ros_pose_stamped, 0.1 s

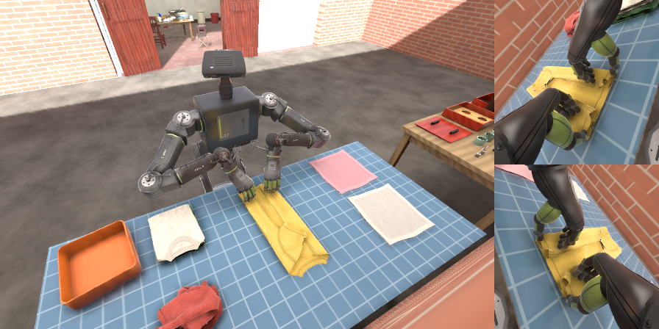R 352 -60 804, 0 0 -100, 84 54 0, 37, tips 15 21 125, 21 72 125, 4 73 125, -13 74 121, -28 75 109. L 353 58 801, 0 1 -100, -84 54 0, 37, tips 15 -21 124, 21 -72 125, 4 -73 125, -12 -74 121, -28 -75 109. Base. Camera 964 -346 1607, -66 32 -68, 43 90 0
right_pose: {position: {x: 0.3524, y: -0.0599, z: 0.8035}, orientation: {x: -0.480, y: -0.878, z: -0.001, w: 0.000}}
right_gripper: {position: 0.0368}
right_thumb: {thumb_x: 0.0147, thumb_y: 0.0210, thumb_z: 0.1247}
right_index: {index_x: 0.0210, index_y: 0.0722, index_z: 0.1250}
right_middle: {middle_x: 0.0039, middle_y: 0.0733, middle_z: 0.1253}
right_ring: {ring_x: -0.0126, ring_y: 0.0736, ring_z: 0.1212}
right_little: {little_x: -0.0277, little_y: 0.0752, little_z: 0.1093}
left_pose: {position: {x: 0.3534, y: 0.0584, z: 0.8007}, orientation: {x: -0.480, y: 0.878, z: 0.002, w: 0.001}}
left_gripper: {position: 0.0366}
left_thumb: {thumb_x: 0.0150, thumb_y: -0.0212, thumb_z: 0.1243}
left_index: {index_x: 0.0207, index_y: -0.0724, index_z: 0.1252}
left_middle: {middle_x: 0.0043, middle_y: -0.0732, middle_z: 0.1248}
left_ring: {ring_x: -0.0123, ring_y: -0.0736, ring_z: 0.1214}
left_little: {little_x: -0.0275, little_y: -0.0755, little_z: 0.1091}
base: {forward: 0.0000, left: 0.0000, turn_left: 0.000}

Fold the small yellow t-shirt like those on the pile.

right_pose: {position: {x: 0.3528, y: -0.0601, z: 0.7943}, orientation: {x: -0.479, y: -0.878, z: -0.001, w: 0.000}}
right_gripper: {position: 0.0369}
right_thumb: {thumb_x: 0.0148, thumb_y: 0.0208, thumb_z: 0.1247}
right_middle: {middle_x: 0.0039, middle_y: 0.0728, middle_z: 0.1253}
right_ring: {ring_x: -0.0126, ring_y: 0.0737, ring_z: 0.1211}
right_little: {little_x: -0.0276, little_y: 0.0754, little_z: 0.1093}
left_pose: {position: {x: 0.3536, y: 0.0576, z: 0.7913}, orientation: {x: -0.480, y: 0.877, z: 0.002, w: 0.001}}
left_gripper: {position: 0.0363}
left_thumb: {thumb_x: 0.0151, thumb_y: -0.0209, thumb_z: 0.1243}
left_index: {index_x: 0.0207, index_y: -0.0724, index_z: 0.1251}
left_ring: {ring_x: -0.0122, ring_y: -0.0738, ring_z: 0.1214}
left_little: {little_x: -0.0276, little_y: -0.0756, little_z: 0.1091}
base: {forward: -0.0001, left: -0.0001, turn_left: 0.000}
